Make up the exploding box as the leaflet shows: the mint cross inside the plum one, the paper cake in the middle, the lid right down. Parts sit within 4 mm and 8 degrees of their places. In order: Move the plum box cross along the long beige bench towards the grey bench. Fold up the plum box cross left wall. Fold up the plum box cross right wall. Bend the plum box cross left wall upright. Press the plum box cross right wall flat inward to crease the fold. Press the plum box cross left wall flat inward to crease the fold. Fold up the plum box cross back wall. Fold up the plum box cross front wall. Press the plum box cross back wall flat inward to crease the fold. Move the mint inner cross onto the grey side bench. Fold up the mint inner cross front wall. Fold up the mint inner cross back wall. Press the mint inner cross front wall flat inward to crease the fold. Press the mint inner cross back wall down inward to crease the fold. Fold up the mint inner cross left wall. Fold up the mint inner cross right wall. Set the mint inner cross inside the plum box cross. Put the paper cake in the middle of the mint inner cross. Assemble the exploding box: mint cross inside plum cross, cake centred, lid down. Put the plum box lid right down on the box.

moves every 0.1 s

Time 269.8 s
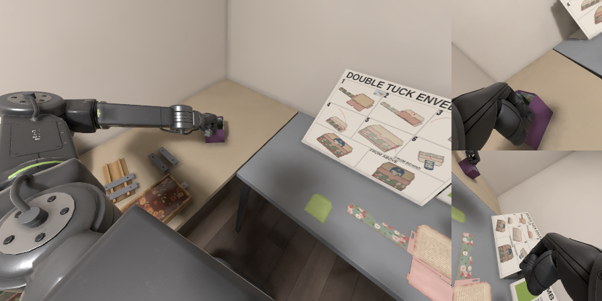C550 R629584261527584547487455588000t518537567i515539604m505536562r492533556l481532550e595561151 L486615373516598513455519413000t518464568i515463603m505464563r491466556l482468550e402554318 E530550

L500484493
L500477494
L500480496
hold
hold
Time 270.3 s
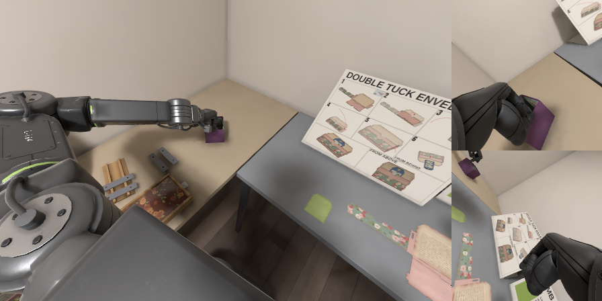C550 R629584261527584547487455588000t518537567i515539604m505536562r492533556l481532550e595561151 L486609371516598513455519413000t518464568i515463603m505464563r491466556l482468550e400553317 E530550

L499498499
hold
hold
hold
Ri500501500
Rt500500506i499508502m500500503
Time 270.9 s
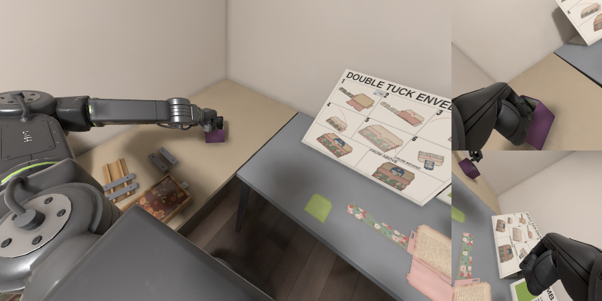C550 R629584261527584547487455588000t518537567i515539604m505536562r492533556l481532550e595561151 L486609371516598513455519413000t518464568i515463603m505464563r491466556l482468550e400553317 E530550

Rt498494523i499523504m499503518
Rt496475536i501539503m499521536
Rt495455530i505542499m500541538l501500500
Rt497459516i504528498m501550525
Rt499473502i502518496m501532509
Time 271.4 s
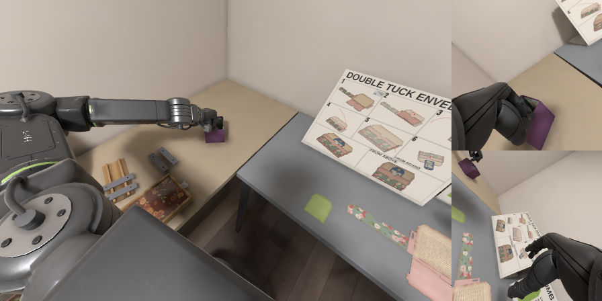C550 R629584261527584547487455588071t513496605i518583606m505578606r492533556l482532550e595561151 L486609371516598513455519413000t518464568i515463603m505464563r491466556l482468550e400553317 E530550

Rt500489498i503509498m501519501
hold
hold
hold
hold
Re500500500 L500499500e500508499
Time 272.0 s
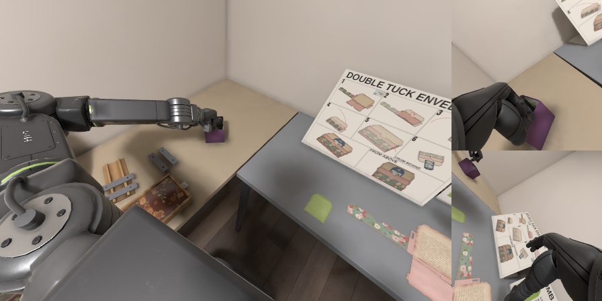C550 R629584261527584547487455588080t513490603i520589604m505590606r492533556l482532550e595561151 L486609371516598513455519413000t518464568i515463603m505464563r491466556l482468550e400553317 E530550

Le500512498
Le499515497
Le499514497
Le499513497
Le499513497
